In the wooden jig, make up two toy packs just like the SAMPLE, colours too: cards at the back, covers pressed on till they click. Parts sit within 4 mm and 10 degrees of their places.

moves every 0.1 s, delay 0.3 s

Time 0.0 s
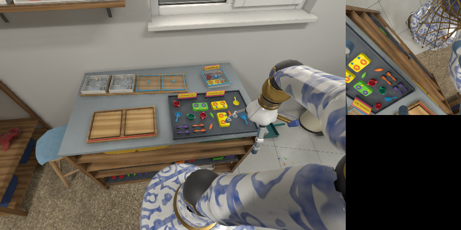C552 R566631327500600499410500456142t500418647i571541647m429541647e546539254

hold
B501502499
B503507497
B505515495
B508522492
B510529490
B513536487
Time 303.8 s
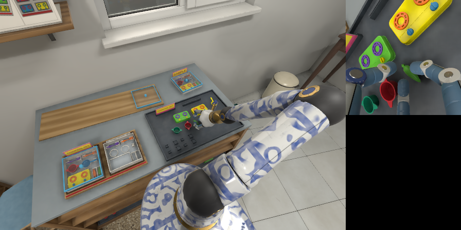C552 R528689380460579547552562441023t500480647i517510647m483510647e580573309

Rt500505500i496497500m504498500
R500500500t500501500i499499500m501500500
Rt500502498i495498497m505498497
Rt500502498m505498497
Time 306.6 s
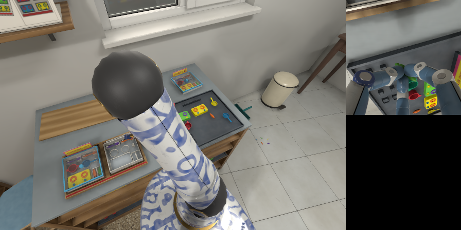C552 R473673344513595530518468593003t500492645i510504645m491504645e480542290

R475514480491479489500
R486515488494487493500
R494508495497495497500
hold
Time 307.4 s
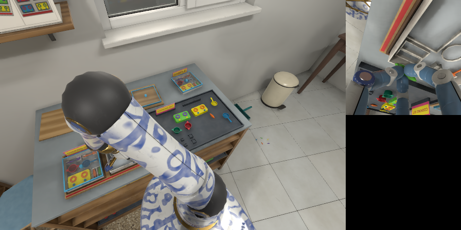C552 R454679327530592524456491589003t500492645i510504645m491504645e468549289

R500512501
R500508499
R501506498
Rt500498500i497501499m502500499
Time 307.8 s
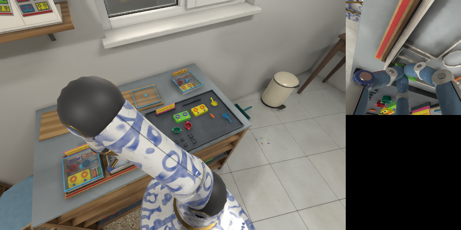C552 R455684328528593525457488590003t500492645i510504645m491504645e464552290

Rt500495501i500502500m499502500
Rt500493502i502503501m497503501
Rt500493503m496503502
R500500499t500492503i502503501m495503502
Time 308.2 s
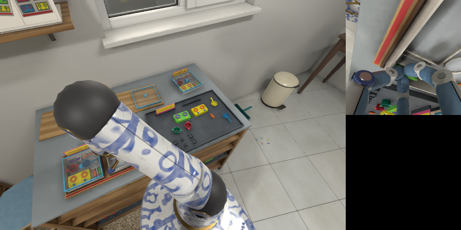C552 R454686328528593526457488590003t500492645i510504645m491505645e462554290

R499498499t500492503m495503503
R499495500t500491503m494503503
R499492500t500489503i502501500m492504502
R500490500t500485502i506504500m488506501
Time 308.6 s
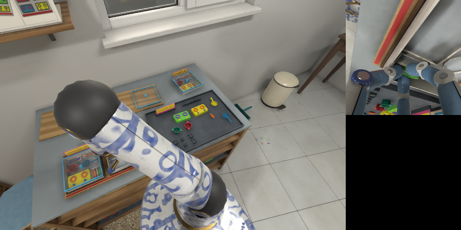C552 R454686328528593525457488590007t500490645i512507646m491506645e463554290

R500489500t500487501m493504500
R500490500t500490500m498501499
R501492500t500493500i502501500
Rt500501500
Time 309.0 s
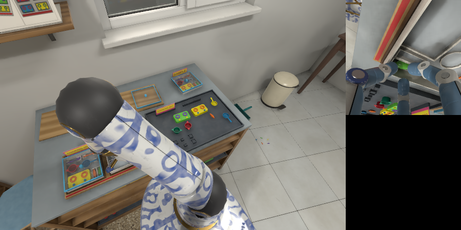C552 R454683328527593525457488590022t500480647i515509646m483510647e465552289

R500498500t500506499
Rt500507499
hold
R500500500499502500500t500498500i504502500m497502500
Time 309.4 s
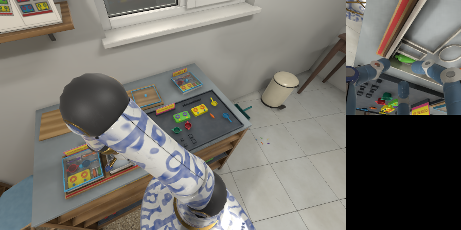C552 R454680328527593525457488590034t500471647i519511646m480512647e467550289

R500497501495512503500t500495500i505503500m495502500
R500494502490523505500m496502500
R501494502487528504500
R501495500486529503500
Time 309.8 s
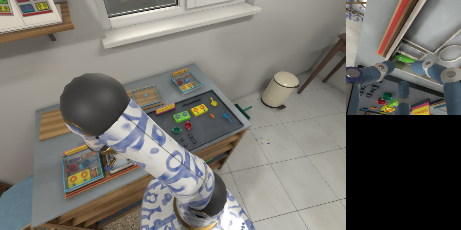C552 R454680328528593525458489590031t500476646i520512646m480512646e467550289

R501496499486529501500e510506531
R502497499485530498500e507509530
R502499498485530496500
R502500497485529494500
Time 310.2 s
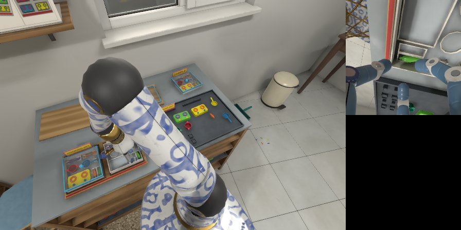C552 R454678327527596499495502600040t500472646i524514646m476514646e473549299

R502500497485528492500
R502501498486525491500
R502501498491516494500
R501500499
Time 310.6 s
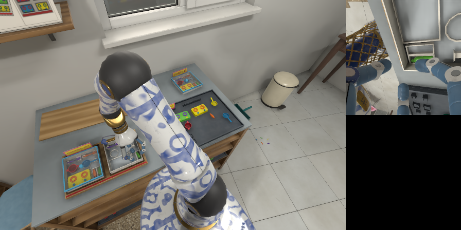C552 R455677325525591468538521590040t500472646i524514646m476514646e474554311

hold
hold
hold
hold
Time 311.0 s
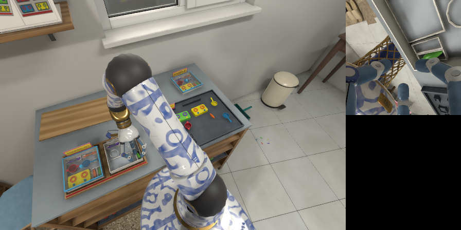C552 R455677324523584451561527575040t500472646i524514646m476514646e473559317

R501509499500501500500
R501518498
R500517498
R500510499
R502504500
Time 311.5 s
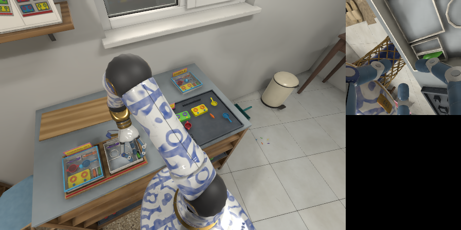C552 R455678324522584450561527574040t500472646i524514646m476514646e473560318

R504501502
R504499502
R503499501
R502499501
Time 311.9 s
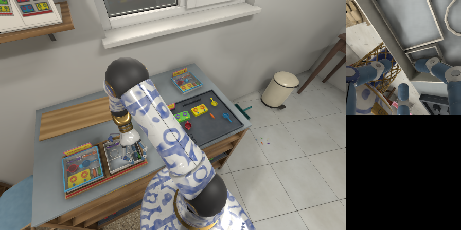C552 R456684323523584450561528574040t500472646i524514646m476514646e471563320

R502500501
R502500501i499503500
R502500501i500504501
R502499501
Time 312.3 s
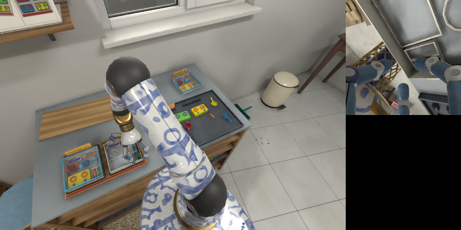C552 R457683324522584450561528574040t500472646i525512646m476514646e472563320

Ri500505501
R501498500
R501496500i501505501
R501494500i501500500
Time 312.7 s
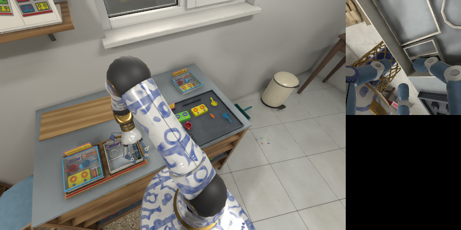C552 R457683324522584450561528574039t500472646i524512646m476514646e472562320

R500491500500500499500i501498500
R500488500
R500487500
R500491499
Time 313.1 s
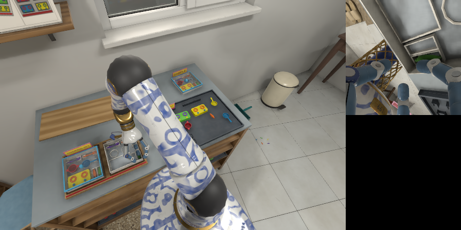C552 R458681324522584450561527574040t500472646i524516647m476514646e473561319

hold
hold
hold
R511500508499498501500t500502500i498498500m502499500
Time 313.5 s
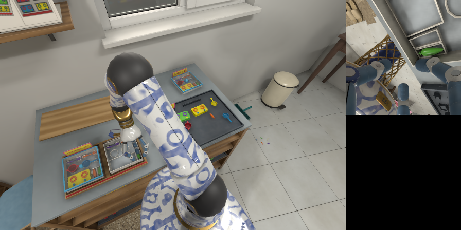C552 R458677324523584451561527574040t500472646i525514647m476514646e474559317

R523500517499495503500t500505500i496497500m504498500
R535500525498492504500i496497500m504498500
R543500530497490505500t500505500i495498500m504498500
R548501535496487506500t500505500i495498500m504497500
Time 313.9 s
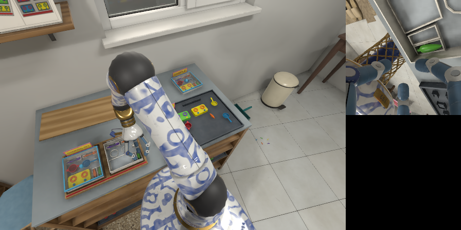C552 R461677326523584450559528575038t500473646i524513647m477513646e475559318

R550500536496485506500t500503499i496498498m504498498
R551500536495484507500t500501500i498499500m501499500
R551500537495483508500t500501499i497498499m502499499
R552500537495482508500t500504499i495497499m504497499
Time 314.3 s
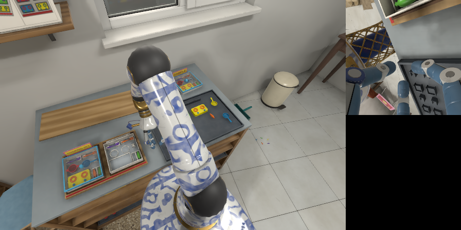C552 R479677340524583450544537582026t500480646i518511647m482511646e483559325

R552500536494481508500t500500501i500499500m501500500
R551500536494481508500t500502500i497498499m503498499
R551500537494482508500t500498501i503502501m498501501
R551500537494482508500
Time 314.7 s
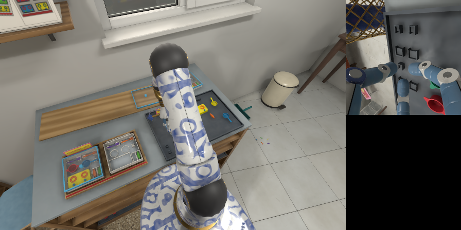C552 R501677355527582449517548586018t500482645i514508645m485509645e494563334

R551500537494483508500
R551500536495484508500m499501501
R550501536495485507500
R547504533496486506500
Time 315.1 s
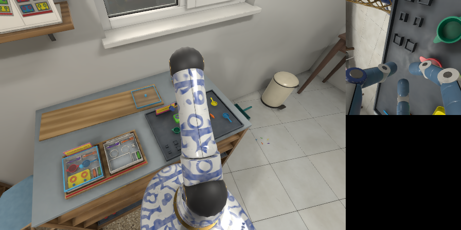C552 R524677371530580448487557581021t500481646i516509646m484509646e506570342

R541508529497489505500
R528515520498492503500
R514521512498494502500
R504516505499496501500
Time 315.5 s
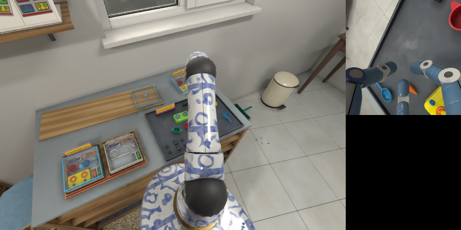C552 R542677384531579448467561572023t500480647i517510646m483510647e517582350

R501506502
hold
hold
R504503503501500500500
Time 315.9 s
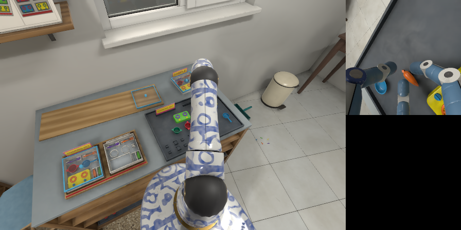C552 R550684390533578447458562566023t500480647i517510646m483510647e522593353

R509505506501501500500
R509509506
R506512504
R503513502
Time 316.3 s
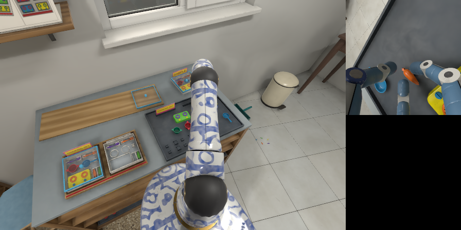C552 R552685391533579448458561567023t500480647i517510646m483510647e522594354

R501512501t500503500i498499500m503498500
R500508500t500505500i496498500m504497500
R500504500t500505500m505497500
Rt500505500i496498500m505498500
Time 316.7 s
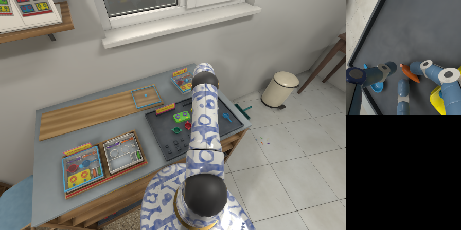C552 R554690393532579448458561567023t500481647i517510646m483510647e524600355

R500501500t500505500i496498500m504498500
Rt500501499i498499499m503499498
Rt500502498i495498497m505498497
R500498500
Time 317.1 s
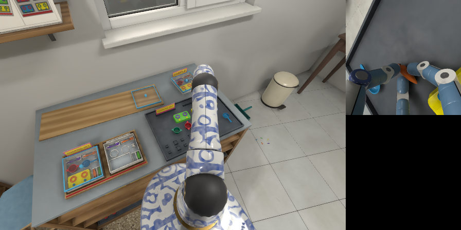C552 R554692393533579448458561567012t500487647i513507647m488506647e524602355

R500488500m505499498
R499478499501500500500t500501500
R499482499t500501500
hold
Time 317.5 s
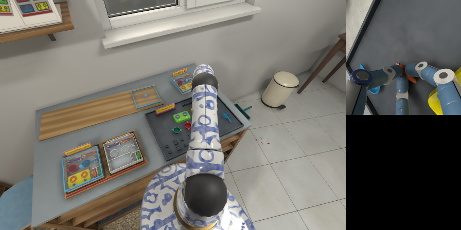C552 R554691393533579448458561567006t500489645i511505645m490504645e524601355

hold
hold
hold
hold
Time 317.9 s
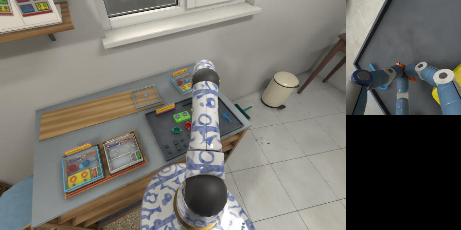C552 R554685393533580449458561568005t500490645i511505645m491504645e524596354

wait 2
R499487499501500500500
R496476497502500501500
R483472489503500502500
R468476480504501502500
R456485472505501502500
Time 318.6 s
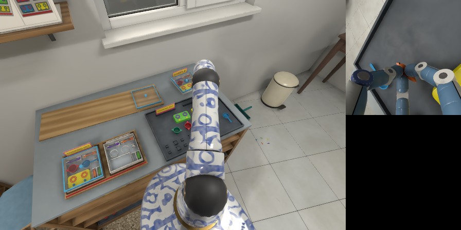C552 R554683392533580449458560568005t500490645i511505645m491504645e524594353

R449494467505501503500
R446498466506502504500
R446499465506502504500
R446499464506502504500
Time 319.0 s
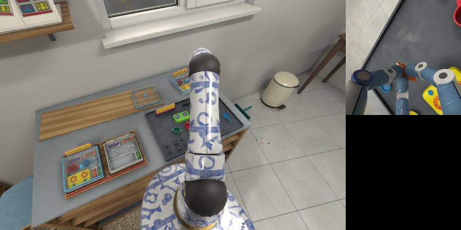C552 R542674385530584455457554572005t500490645i511505645m491504645e518575346

R445499465507502504500
R445499465507502505500
R446500465507502505500
R446500465507502505500
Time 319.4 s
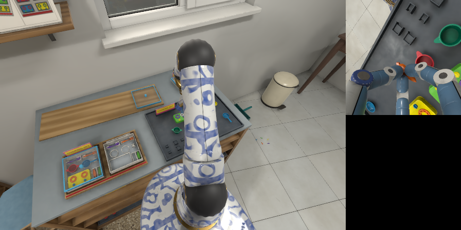C552 R519674370525589463456545578005t500490645i511505645m491504645e509561336

R446499464507502505500
R446499464506502505500
R446500465506502505500
R446500465506502505500
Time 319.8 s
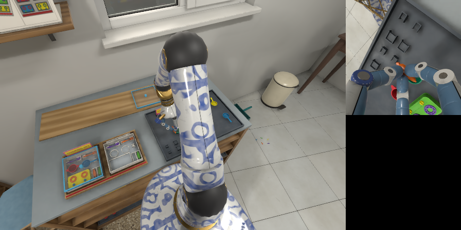C552 R495674356518594473456533584005t500490645i511505645m491504645e502551324

R447499465505502504500
R450500468505501504500
R455503471504501504500
R467510478503501503500
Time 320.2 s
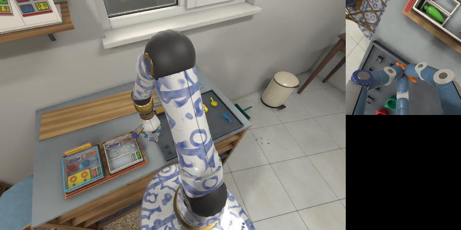C552 R472674341512598482456521587005t500490645i511505645m491504645e494546314

R479515486502501502500
R490512493
R497504498
hold
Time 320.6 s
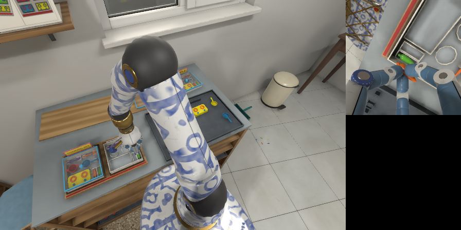C552 R454676329508599489457513589005t500490645i511505645m491504645e486546308

hold
hold
hold
hold
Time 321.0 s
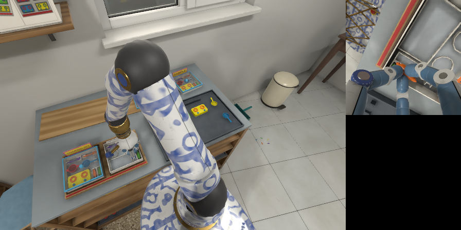C552 R451679327507599489457512590005t500490645i511505645m491504645e483548309

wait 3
R500501500
R500509500500499500500
R500516500
R500515500
R500511499
R501508498
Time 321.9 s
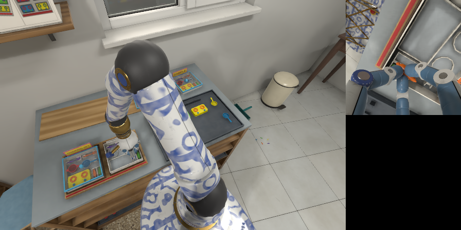C552 R451681327507599489457512589005t500490645i511505645m491504645e482549310

R501506498
R500503499t500499500i498500500m502500499
Rt500497501i500501501m499502501
R500499500t500495502i502502502m497503502
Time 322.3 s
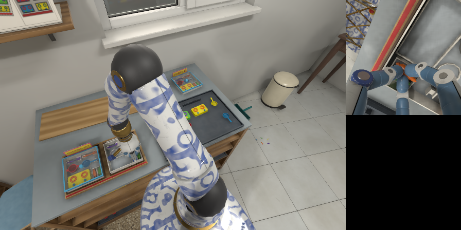C552 R451686327507599489457513589005t500490645i511505645m491504645e479552312

R500497500
R500494500m497502501
R500492501t500497500i502502500m497502500
R500490501t500492500i507504500m493504500
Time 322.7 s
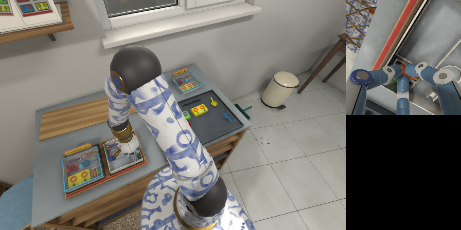C552 R451687326507599489457512589008t500488646i511506646m490505646e479552312

R500489500
R500490500
R500492500
hold
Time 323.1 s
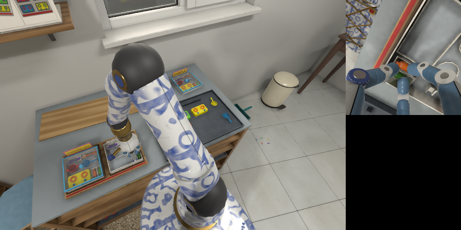C552 R451684327506599489457512589018t500483646i514508647m486508647e481550311

hold
hold
hold
R510495508500496501500t500498500i502501500m498502500
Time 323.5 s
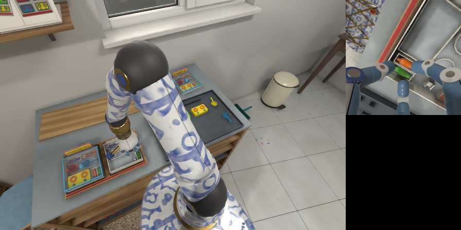C552 R451680327506599489457512589028t500478647i519511647m481511647e482548309

R520491517500492501500t500492500i507504500m493504500
R532493528501488502500t500487500i511507500m488507500
R539497536501484502500t500484500i515509500m485508500
R545499540500480502500t500483500i516509500m484509500
R548500542501477502500t500486500i513507500m487507500
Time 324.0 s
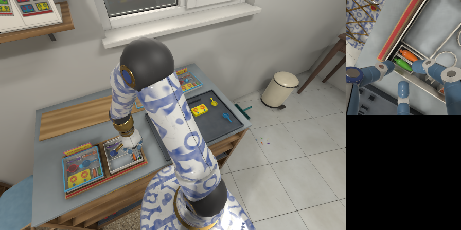C552 R455678330506599490451512587033t500475647i521512647m479512647e486547310

R549500543501474503500
R549499543501473503500
R550500543502473502500
R549500543502472502500i501501500
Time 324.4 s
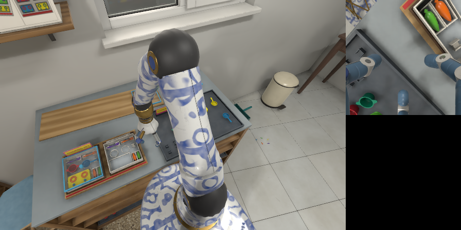C552 R473678347505600492428509569074t500454647i539522647m461522647e498547317

R549499543502471502500
R549499543502471502500e540513514
R549500542502472501500
R549500542503473501500
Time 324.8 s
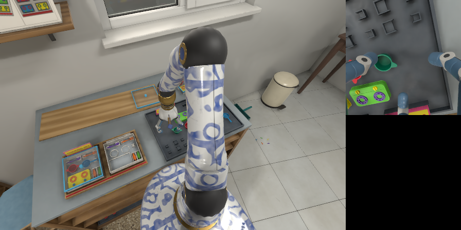C552 R494678365503600494406505535081t500451647i542524647m458524647e514550325

R549500543503474501500
R548500542502476501500
R545501539502480501500
R540504535502483501500
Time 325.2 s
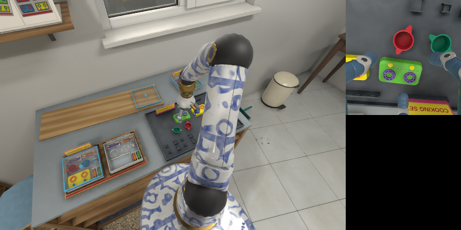C552 R513678381502600496400502498082t500451647i542524647m458524647e531556330

R529511526502487500500
R517517517502491500500
R507513508502495500500
R501505502501498499500
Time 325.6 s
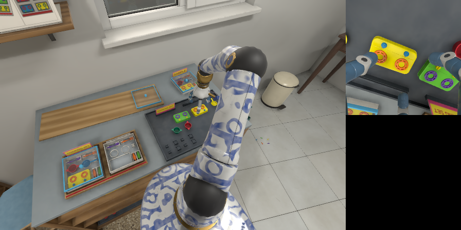C552 R535679400499600498407499463082t500451647i542525647m458524647e544567336

hold
hold
hold
hold
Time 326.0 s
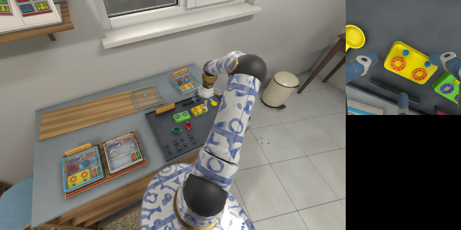C552 R540684405500600500411499454082t500451647i542525647m458524647e547573339

hold
R499500500
hold
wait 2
R500506500
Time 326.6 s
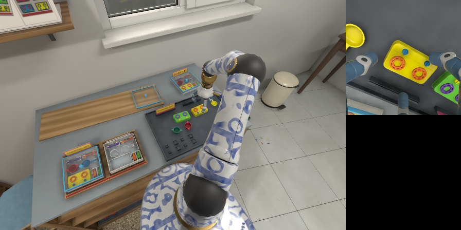C552 R539684405500600500411500454082t500451647i542525647m458524647e546573339

R500513499
R500516499
R500515499
R500514499
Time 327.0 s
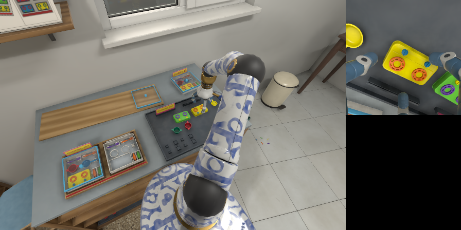C552 R539685405500600500411500454082t500451647i542525647m458524647e546574339

R500513499
R500508500
hold
R500501500
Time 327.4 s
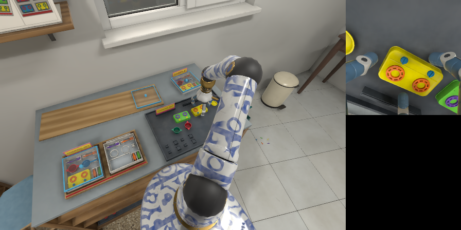C552 R539692404500600500411500454082t500451647i542525647m458524647e547577341

Rt500503500i498498500m502499500
Rt500505500i496497500m504498500
Rt500505500
Rt500505500i496498500m505498500
Rt500505500i496498500m505498500
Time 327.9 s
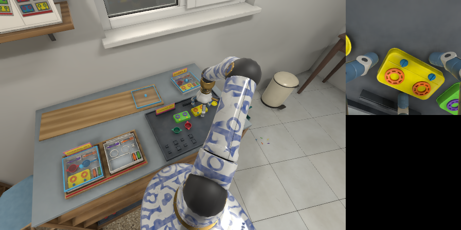C552 R539693404500600500411500454081t500452647i543525646m458524647e547578342

Rt500505500i496498500m505498500
Rt500505500i496498500m505497500
Rt500505500i496498500m505497500
Rt500505500i496498501m505497500
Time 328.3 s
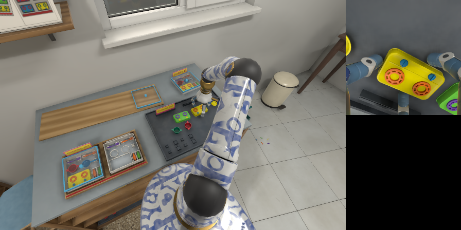C552 R539693404500600500411500454071t500459647i540523646m462522647e547578342

Rt500505500m505497500
Rt500502499i498499500m503498499
Rt500504499i493496499m507496498
Rt500505498i492495498m508496497
